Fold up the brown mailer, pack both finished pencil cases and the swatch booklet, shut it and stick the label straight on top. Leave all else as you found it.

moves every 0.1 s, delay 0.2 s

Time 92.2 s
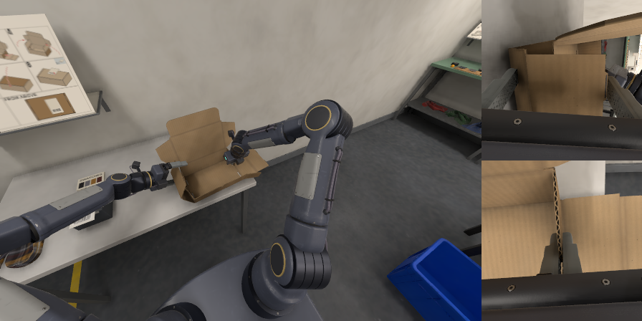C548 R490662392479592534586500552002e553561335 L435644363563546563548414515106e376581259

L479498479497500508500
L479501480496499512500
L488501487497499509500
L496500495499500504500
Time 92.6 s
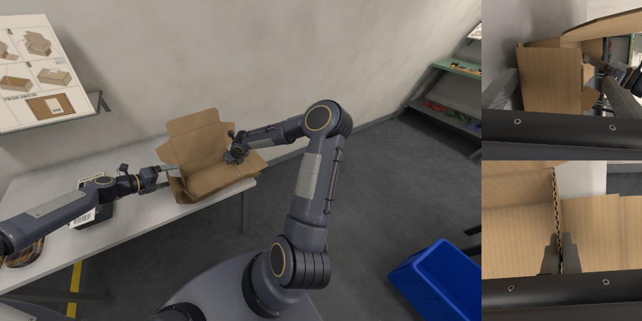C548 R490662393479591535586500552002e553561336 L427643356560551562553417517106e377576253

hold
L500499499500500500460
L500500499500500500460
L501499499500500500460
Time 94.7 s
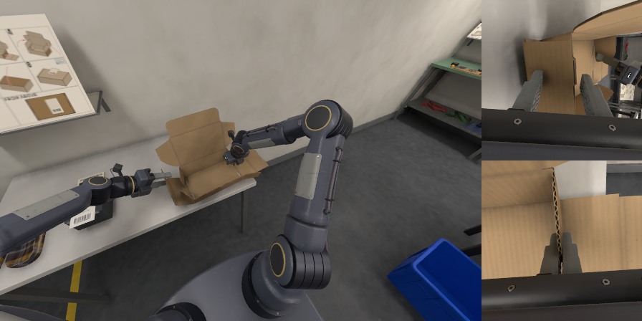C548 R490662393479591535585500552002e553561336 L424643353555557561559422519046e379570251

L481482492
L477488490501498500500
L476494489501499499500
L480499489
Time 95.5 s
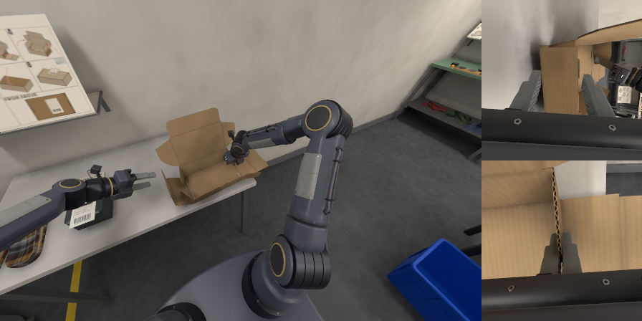C548 R490662393479591535586500552002e553561336 L412637348555556562558421520050e379567242

L501510501501500499500
L501522502
L504532504
L508534505500500499500
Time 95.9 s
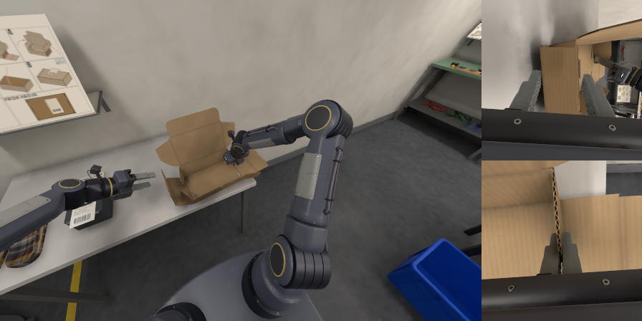C548 R490662393479591535586500552002e553561336 L412638348555555563558421520050e378569242

L514528507
L517521510
L520511512
L521504513
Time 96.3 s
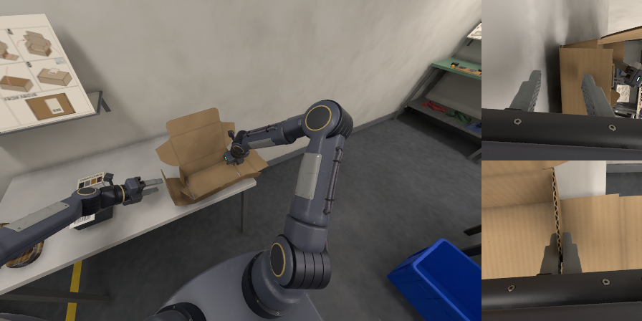C548 R490662393479591535586500552002e553561336 L416652351556554563556420519050e373580249

L520499512
L519496511
L518494510
L517492510
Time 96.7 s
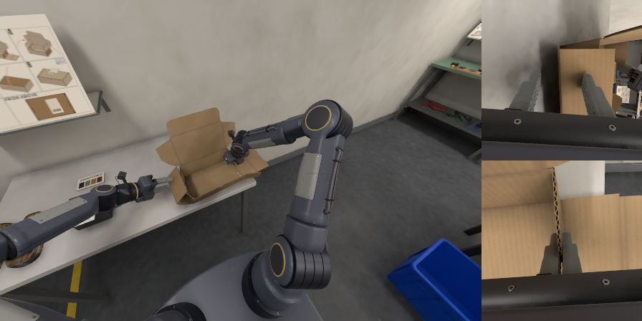C548 R490662393480592535586500551002e553561336 L423653356556554563556419519051e375581255

L516490509
L515488508
L515488507
L514491507500500502500
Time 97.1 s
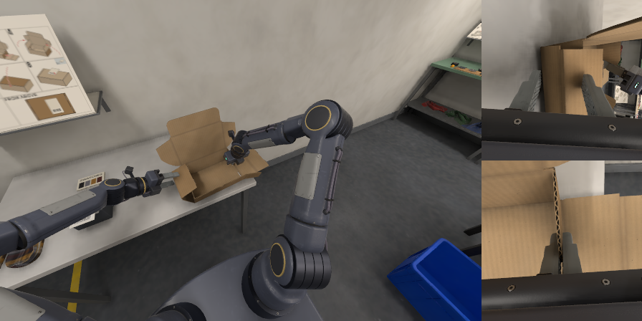C548 R490662393479591535586500551002e553561335 L430650360556554563556419519050e378577259

L513494507499499505500
L513496507498498506500
L508497504498499504500
hold
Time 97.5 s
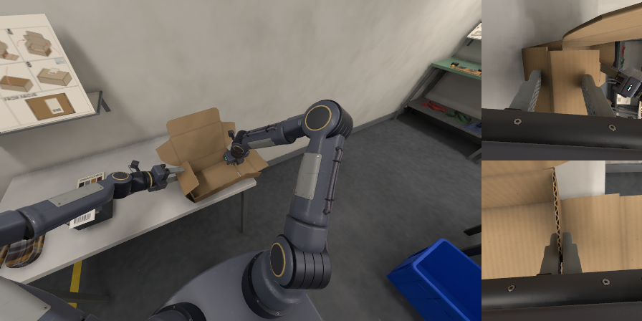C548 R490662393479591535586500551002e553561335 L435647364553557563559422521050e385571264

hold
hold
L501500500500499503500
L502501500497498508500
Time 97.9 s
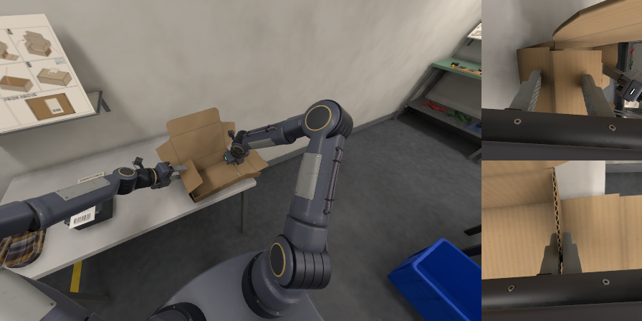C548 R490662393479591535586500551002e553561335 L437646364551560562561424522050e386570265

L503502501495497513500
L503502501495496515500
L502503501494496515500
L502504500493496515500
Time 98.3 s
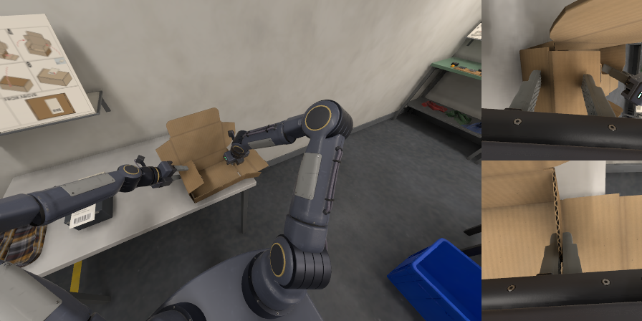C548 R490662393479591535586500552002e553561336 L437647365541568560569433527050e399560269

L501505500493496515500
L500507500493496515500
L500509500492496515500
L499500499501501497500
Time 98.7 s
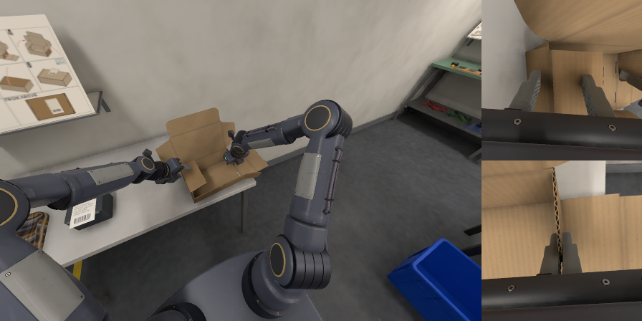C547 R490662393479591535586500552002e553561336 L438647366524579557579450536051e418550273

hold
hold
hold
hold
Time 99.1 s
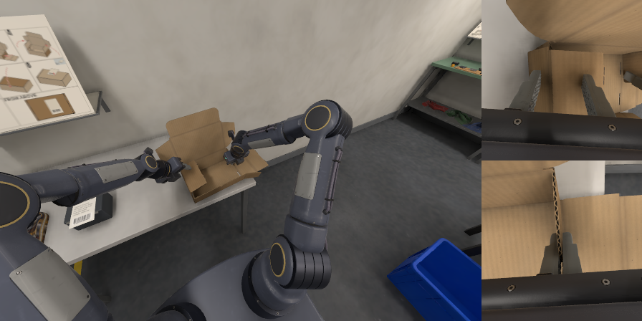C548 R490662393479591535586500552002e553561336 L438646366525579557578449536050e415551272

hold
hold
R500501500501500500500 L501500499500500500516
R500503499503500501500 L501500498501499501500
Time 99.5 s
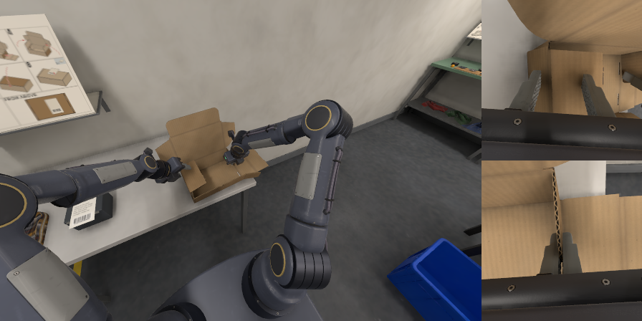C548 R490662393479591535586500552002e553561335 L438646366525579557579450536050e415551272

R500505499504500502500 L503500496504496501500
R500506499504500502500 L506499492507492501500
R500507499503500501500 L507497489510488502500
R501507499502500501500 L508497488512486503500
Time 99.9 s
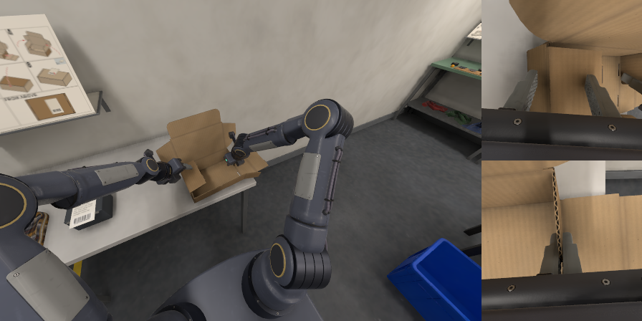C548 R490663393476589540586500552002e552560335 L439646364520576562577448538066e417549271

R501507499 L508498487513485503500
L507498487514485502500
L507499487514485502500
L506500486514485503500
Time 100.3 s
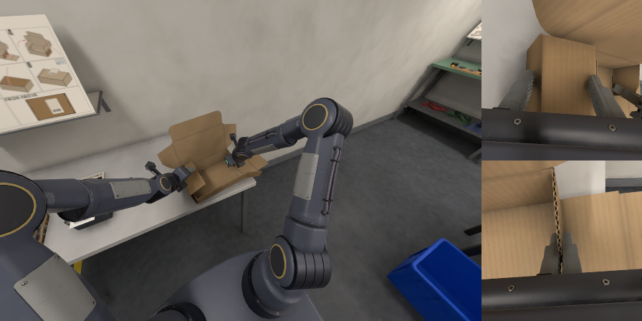C547 R489663393474587543585500552002e551559334 L442645360503563577571444543066e427545270

L506501486513485503500
L505501487513485502500
L504501489513485502500
L503501490513485503500
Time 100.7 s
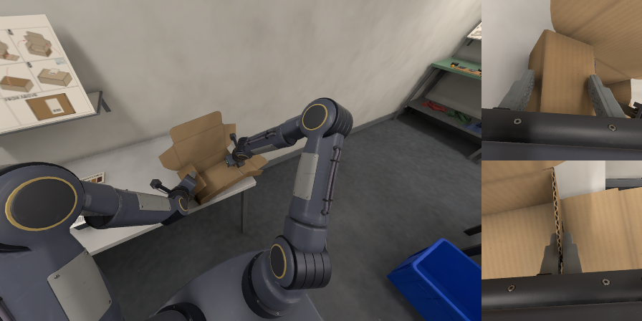C547 R489663393474587543585500552002e551559334 L445646354484547587563438546066e438547276

L503502491514485503500
L503502492514485503500
L502502494512487502500
L502502495510489501500
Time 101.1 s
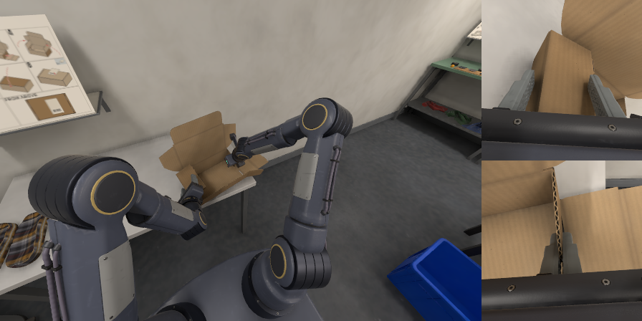C547 R489663393474587543585500552002e551559334 L446646350463529588556431546066e451554285

L501502497506493501500
hold
hold
L500499500
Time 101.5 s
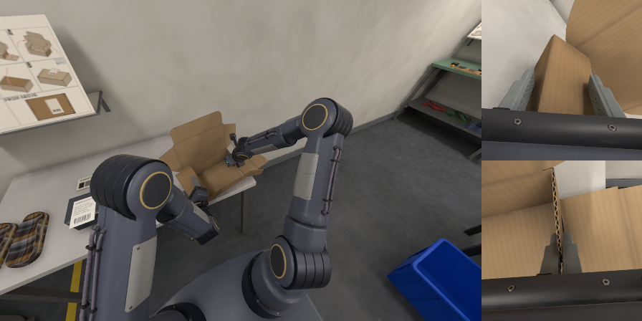C548 R489663393474587543585500552002e551559334 L446647349453521586552428546066e458559290

hold
R501505498
L499499500
L499499501
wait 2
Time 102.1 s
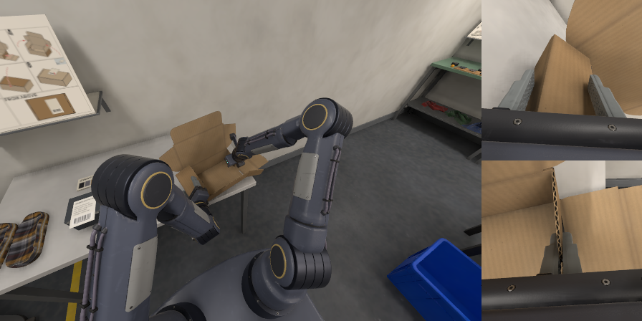C548 R489663393474587543585500552002e551559334 L446647349454521586552428546066e458559289

hold
R501509498
R501512498
R501513498
L500500499
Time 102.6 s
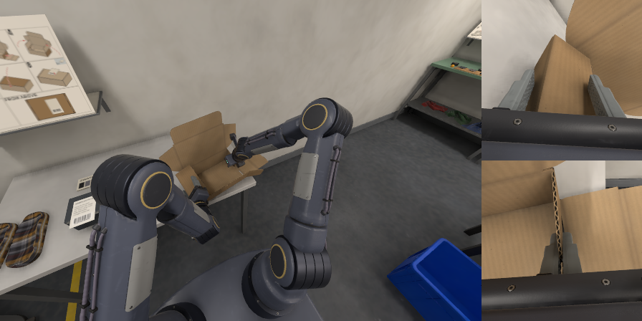C547 R489664393473586543585500552002e550559335 L446647350454521586552428546066e457559290

L503500496
L507500493
L510500492500499500500
L511500494500496499500
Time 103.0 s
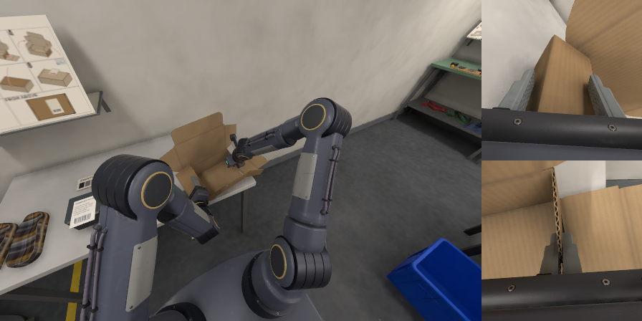C547 R489664393474586543585500552002e550559335 L447647349453521586552428546066e458559290

L510501497500493499500
L508502501500491500500
L503501504500493500500
L499501508
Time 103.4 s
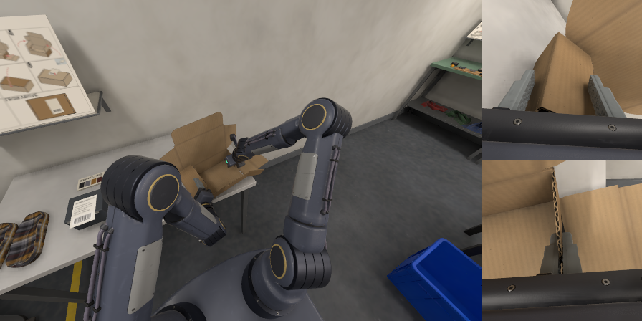C547 R489664393474586543585500552002e550559335 L450647347448521583549428549066e463560290

L495500510
L494499511
L494498510
L495498510
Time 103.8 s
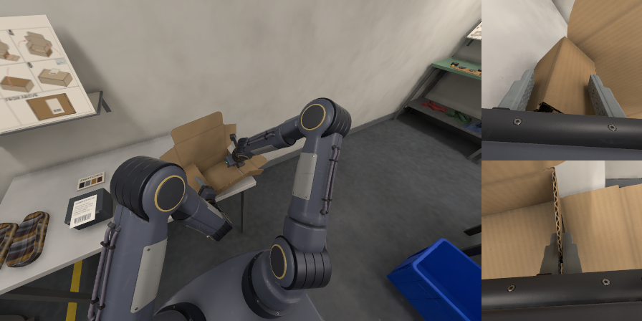C547 R489664394475587543586500551002e550559335 L450647350444521580546428551067e462561291

L494497510
L494497510
hold
hold
